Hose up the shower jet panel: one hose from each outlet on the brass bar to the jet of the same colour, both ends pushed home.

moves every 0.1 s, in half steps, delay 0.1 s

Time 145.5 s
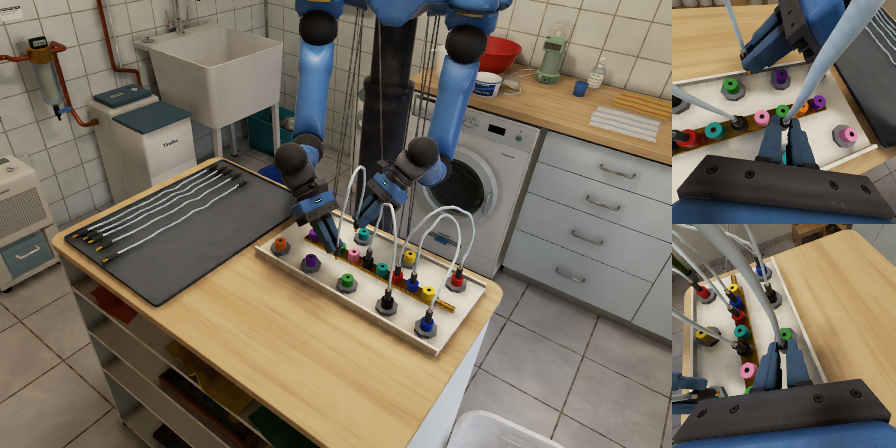C537 R512684464548571448427500432013e490675567 L525684491437571469455500589013e588687571

hold
hold
hold
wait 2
R498496501
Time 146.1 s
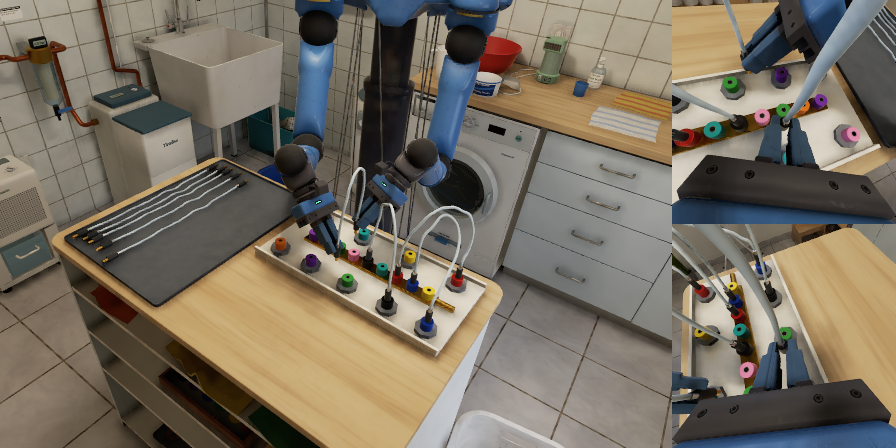C537 R512685464548571448427500432013e490675568 L525685491437571469455500589013e588687571

hold
hold
hold
R523508478 L469506485501500498500
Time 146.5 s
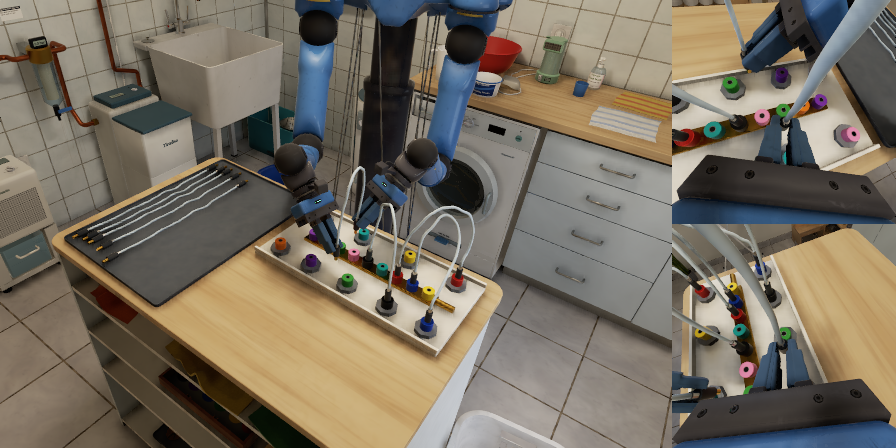C537 R512685464548571448427500432013e490675568 L525685491437571469455500589013e588687571

R542518456 L444514473
R534522462 L453520477501498498500
R518520481 L476522488
R507516494 L493516496500500500500
